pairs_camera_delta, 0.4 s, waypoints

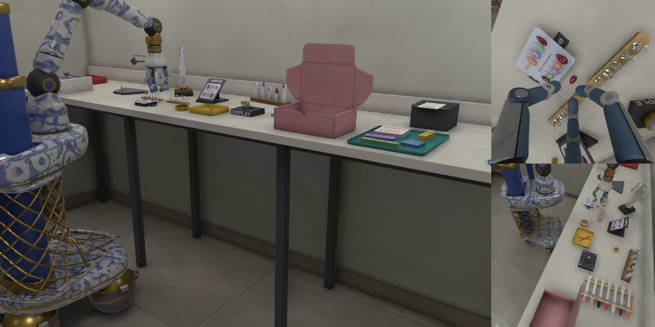R -375 -318 1981, 1 95 30, 47 -27 84, 23, tips 0 -30 147, 12 6 147, -13 8 146. Base. Camera 1153, -1 -95 -30

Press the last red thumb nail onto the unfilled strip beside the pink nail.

position x=+0 y=+1 z=+0 rotation rx=-0.1 ry=+0.0 rz=+0.1 grip=-1 thumb thumb_x=+0 thumb_y=+0 thumb_z=+0 index index_x=+0 index_y=+0 index_z=+0 middle middle_x=+0 middle_y=+0 middle_z=+1 | base forward=+0 left=+0 turn_left=+0.0
